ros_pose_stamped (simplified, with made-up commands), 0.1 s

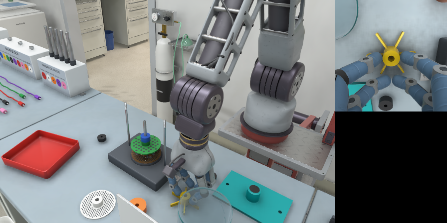R 724 -20 25, -1 -1 -100, 2 -100 1, 24, tips 18 -19 147, 18 21 147, -18 9 143, -18 -8 143. Base. Camera 1080 207 511, -65 -54 -53, -64 77 0
pose: {position: {x: 0.7244, y: -0.0196, z: 0.0249}, orientation: {x: 1.000, y: 0.009, z: -0.003, w: 0.003}}
gripper: {position: 0.0241}
thumb: {thumb_x: 0.0181, thumb_y: -0.0195, thumb_z: 0.1471}
index: {index_x: 0.0184, index_y: 0.0206, index_z: 0.1471}
middle: {middle_x: -0.0184, middle_y: 0.0086, middle_z: 0.1432}
ring: {ring_x: -0.0184, ring_y: -0.0083, ring_z: 0.1432}
base: {forward: 0.0000, left: 0.0000, turn_left: 0.000}

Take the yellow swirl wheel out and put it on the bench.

pose: {position: {x: 0.7244, y: -0.0196, z: 0.0250}, orientation: {x: 1.000, y: 0.009, z: -0.003, w: 0.003}}
gripper: {position: 0.0375}
thumb: {thumb_x: 0.0181, thumb_y: -0.0257, thumb_z: 0.1459}
index: {index_x: 0.0184, index_y: 0.0272, index_z: 0.1461}
middle: {middle_x: -0.0184, middle_y: 0.0226, middle_z: 0.1452}
ring: {ring_x: -0.0184, ring_y: -0.0223, ring_z: 0.1452}
base: {forward: 0.0000, left: 0.0002, turn_left: 0.000}
